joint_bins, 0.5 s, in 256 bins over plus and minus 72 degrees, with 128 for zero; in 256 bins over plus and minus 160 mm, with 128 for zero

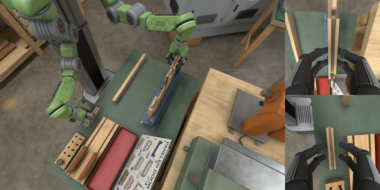R joints 59 -37 71 73 133 156 63, 293 -403 66, 18 30 -94, 98 -6 17, 34, tips 18 -25 146, 18 25 146, -18 25 146, -18 -26 146. L joints -14 41 57 18 116 151 -49, 639 61 289, 5 1 -100, 100 0 5, 15, tips 19 15 145, 18 -16 145, -18 -16 145, -18 15 145. Torso joints 675. Base. Camera 712 -497 972, -19 38 -91, 88 47 1

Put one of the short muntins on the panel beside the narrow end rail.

128 128 128 128 128 128 128 70 128 128 128 128 128 128 128 128 128 128 128 128 128 125 127 132 130 126 129 1 128 128 128 128 128 128 128 128 128 128 128 128 128 128 128 128
